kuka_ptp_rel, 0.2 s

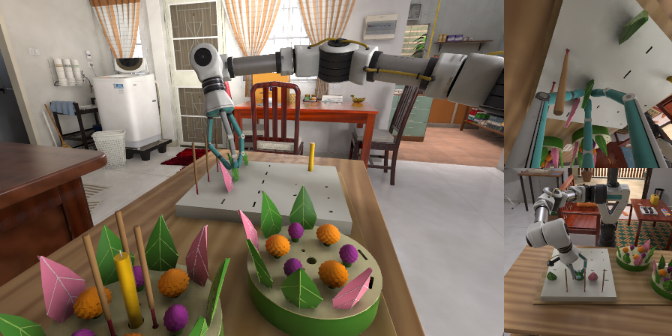R joints 116 27 -118 41 -50 101 10, 697 -194 866, -31 23 -92, -95 -5 31, 12, tips 0 -14 200, 10 6 200, -10 6 199. Torso joints 187. Camera 490 442 1105, 22 -91 -35, -97 -23 0

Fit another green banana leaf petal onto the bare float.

PTP_REL {A1 1.32, A2 -0.13, A3 0.32, A4 -0.08, A5 -0.03, A6 1.37, A7 0.00}
GRIP(4.9)
SET_thumb({thumb_x 0.0, thumb_y 20.8, thumb_z -9.0})
SET_index({index_x -25.0, index_y -13.9, index_z -12.6})
SET_middle({middle_x 20.8, middle_y -11.8, middle_z -11.0})
